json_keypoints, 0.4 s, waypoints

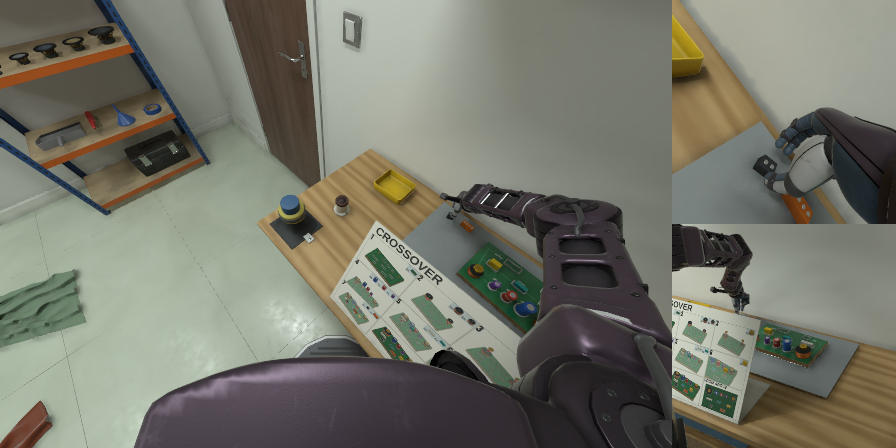R 580 -418 55, 0 0 -100, 85 -52 0, 30, tips 12 18 104, 20 61 105, 5 60 105, -9 34 56, -18 33 50. Base. Camera 121 -3 693, 54 0 -84, 0 -100 0
{"arm": {"points": [580.2, -417.7, 174.9, 558.7, -404.6, 54.9, 601.2, -430.7, 54.8], "thumb": [12.3, 17.9, 104.4], "index": [19.9, 60.6, 105.1], "middle": [5.1, 60.2, 105.2], "ring": [-8.6, 33.5, 55.8], "little": [-18.2, 32.7, 50.0]}, "base": [0.0, 0.0, 0.000]}

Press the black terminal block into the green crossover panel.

{"arm": {"points": [580.0, -417.6, 154.9, 558.5, -404.5, 34.9, 601.4, -430.8, 34.9], "thumb": [12.0, 17.5, 104.3], "index": [19.9, 60.4, 105.0], "middle": [5.1, 60.1, 105.2], "ring": [-8.7, 33.4, 55.8], "little": [-18.0, 32.7, 50.1]}, "base": [-0.2, -0.2, 0.000]}
